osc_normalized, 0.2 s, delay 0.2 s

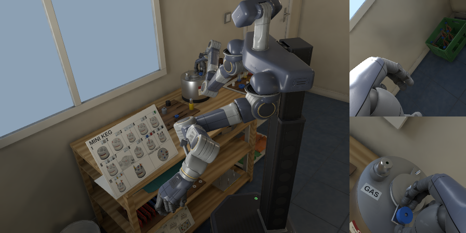R 209 -690 204, -1 0 -100, 66 -76 0, 32, tips 15 23 125, 23 71 125, 6 70 125, -10 41 65, -22 39 59. L 445 502 258, 0 0 -100, -95 -33 0, 45, tips 15 -17 124, 24 -76 126, 7 -77 125, -10 -40 66, -21 -39 60. Base. Camera 406 1125 979, 1 -85 -52, -100 4 -8

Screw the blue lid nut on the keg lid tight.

[0.001, -0.005, 0.004, -0.004, -0.005, 0.509, 0.32, 0.000, 0.000, 0.000, 0.000, 0.000, 0.000, 0.000, 0.000, 0.000, 0.000, 0.000, 0.000, 0.000, 0.000, 0.000, -0.001, -0.002, 0.002, 0.000, 0.000, 0.000, 0.08, 0.000, 0.000, 0.000, 0.000, 0.000, 0.000, 0.000, 0.000, 0.000, 0.000, 0.000, 0.000, 0.000, 0.000, 0.000, 0.000, 0.000, 0.000]
